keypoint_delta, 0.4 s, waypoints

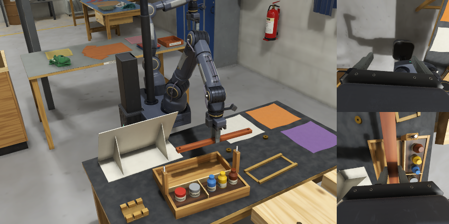R 182 835 1263, 1 100 -1, 37 -1 -93, 27. L 145 577 2229, 0 100 0, 40 0 -92, 110. Base. Camera 1060, -2 48 88, 100 4 0

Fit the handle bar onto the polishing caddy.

R448496434510499476489500526 L500500500 B500500500
